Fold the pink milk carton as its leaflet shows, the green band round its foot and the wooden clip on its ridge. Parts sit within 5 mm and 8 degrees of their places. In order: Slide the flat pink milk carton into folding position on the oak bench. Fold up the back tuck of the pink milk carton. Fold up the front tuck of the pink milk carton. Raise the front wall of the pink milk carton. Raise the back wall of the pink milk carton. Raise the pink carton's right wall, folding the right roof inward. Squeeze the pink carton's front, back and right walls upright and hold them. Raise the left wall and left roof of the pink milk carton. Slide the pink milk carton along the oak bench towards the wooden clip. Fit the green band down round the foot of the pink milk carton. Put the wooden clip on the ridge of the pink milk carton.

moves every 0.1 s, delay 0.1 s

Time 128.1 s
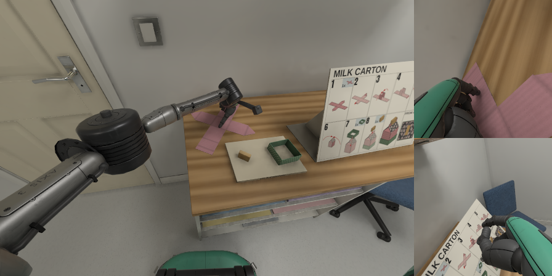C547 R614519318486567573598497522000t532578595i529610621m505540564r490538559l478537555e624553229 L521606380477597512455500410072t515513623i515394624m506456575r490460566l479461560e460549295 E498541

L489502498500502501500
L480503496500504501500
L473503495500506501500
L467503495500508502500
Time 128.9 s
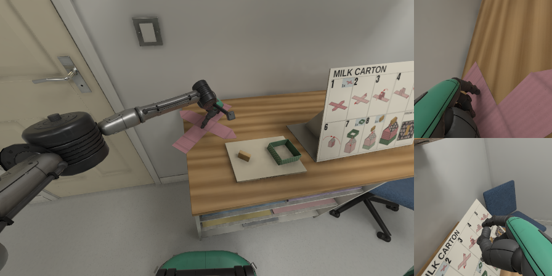C547 R614519318485567573598497522000t532578595i529610621m505540564r490538559l478537555e624554229 L502606378477596519438501422073t516512623i515393623m506456575r490460566l479461560e433552295 E498541

L483503498499516501500i501506502
L489503497499517501500i501508503
L493504495500517501500t499499500i501509503
L498504492500518501500i502510503
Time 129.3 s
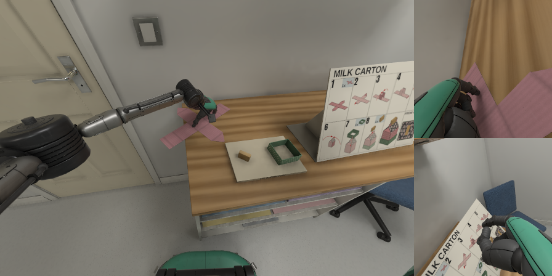C547 R614519318486567573598497522000t532578595i529610621m505540564r490538559l478537555e624554229 L497606377481595525421501438072t516512623i514395624m506456575r490460566l479461560e426552293 E498541

L500504490500519501500t499497500i502510503
L502503487499519501500t500496501i503510503
L503503484499519501500t500496501i504509503
L503504480499519501500t500498501
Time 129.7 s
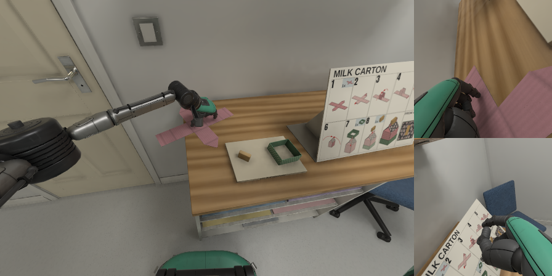C547 R614519318486567573598497522000t532578595i529610621m505540564r490538559l478537555e624554229 L498606373488595530408501460065t515509623i513401625m506456575r490460566l479461560e422553292 E498541

L504504475500518501500t500502500
L505504470500516502500t501503499i505505501
L506503467500514502500t501503499i505503501
L506503468499510502500t500502500
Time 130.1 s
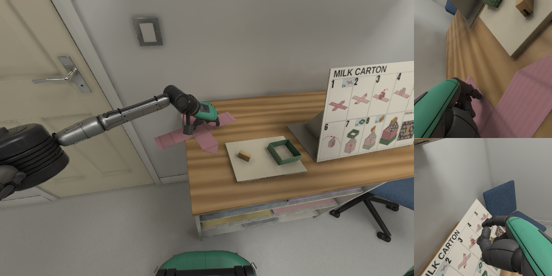C547 R614519318486567573598497522000t532578595i529610621m505540564r490538559l478537555e624554229 L501605362495594535402501482066t516511623i515403626m506456575r490460566l479461560e416555289 E498541

L505504471499506502500i504501500
L504503477499504501500i503501500
L503503484499503501500
hold
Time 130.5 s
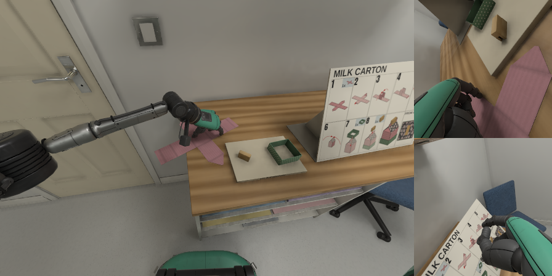C547 R614519318486567573598497522000t532578595i529610621m505540564r490538559l478537555e624553229 L502606352497594535401501488068t515512623i517403626m506456575r490460566l479461560e412555287 E498541

L500503497i502502501
hold
Li501503501
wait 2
L500497500500500501500
L500494500
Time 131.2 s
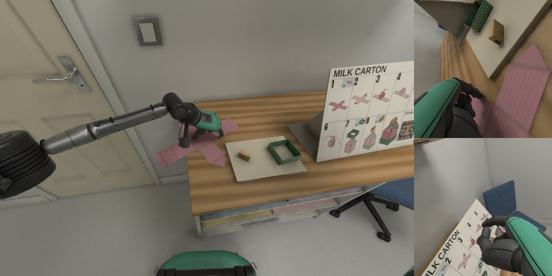C547 R614519318486567573598497522000t532578595i529610621m505540564r490538559l478537555e624553229 L502605352497594535401501488067t515512623i516403626m506456575r490460566l479461560e411555286 E498541

L499495501500496501500
L498497502500492501500i499493498
L498499502500488501500i498490497
L497500503500485501500i498491498
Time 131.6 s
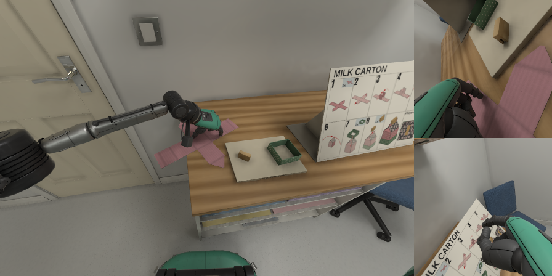C547 R614519318486567573598497522000t532578595i529610621m505540564r490538559l478537555e624553229 L501604352492594534402500478070t515512623i516399625m506456575r490460566l479461560e411555287 E498541

L497500502499484501500
L497500503500484501500
L497500503500484501500
L497500503500484501500
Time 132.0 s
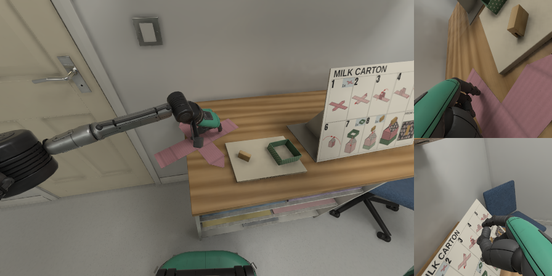C547 R614519318486567573598497522000t532578595i529610621m505540564r490538559l478537555e624553229 L500604353484594530410498456072t515512623i515395624m506456575r490460566l479461560e413556287 E498541

L498501502500488500500
L499502501500493500500
L499502500
L499501500500499501500
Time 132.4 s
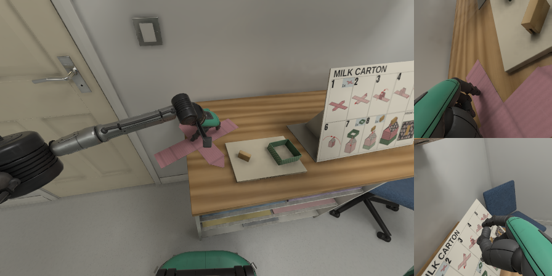C547 R614519318486567573598497522000t532578595i529610621m505540564r490538559l478537555e624553229 L499605354480594527416498446072t515512623i515395624m506456575r490460566l479461560e414557287 E498541

hold
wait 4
L500501500
L500503500
hold
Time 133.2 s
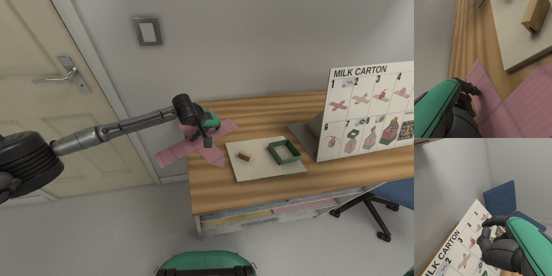C547 R614519318486567573598497522000t532578595i529610621m505540564r490538559l478537555e624553229 L499605354479594527416497445072t515512623i515395624m506456575r490460566l479461560e414557287 E498541

hold
hold
L500501500500501500500
L501502500500503500500
L501501500499506500500i501500500
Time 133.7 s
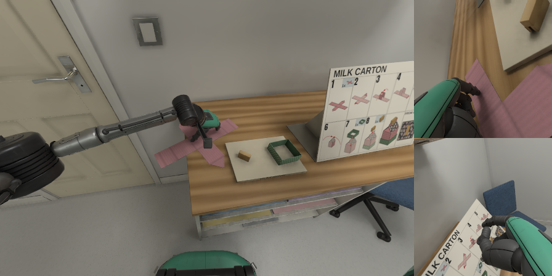C547 R614519318486567573598497522000t532578595i529610621m505540564r490538559l478537555e624553229 L499606354480594528416498446072t515512623i514394624m506456575r490460566l479461560e414557287 E498541

L502501501499507500500
L502501501500508500500
L502501500500508500500i502500500
L501501500499508501500
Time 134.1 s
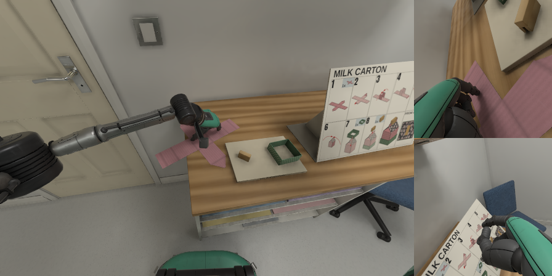C547 R614519318486567573598497522000t532578595i529610621m505540564r490538559l478537555e624553229 L500606354483594530411499455072t515512623i514394623m506456575r490460566l479461560e413557287 E498541

L502501501499508501500i502501500
L502501500500509500500i503501501
L502501500500509500500
L502501500499508501500i503503501
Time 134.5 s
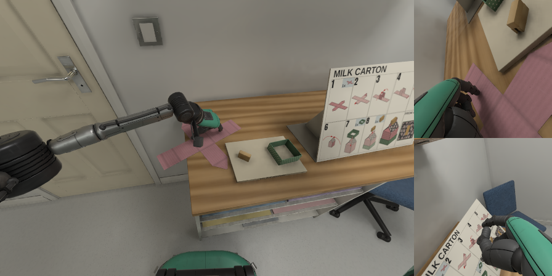C547 R614519318486567573598497522000t532578595i529610621m505540564r490538559l478537555e624553229 L500606355487594532406499466073t515512623i515393623m506456575r490460566l479461560e413556287 E498541

L502501500499508501500i502504501
L502501500499508501500i502505501
L501501500499508501500i502505502
L501501500499509500500i502507502
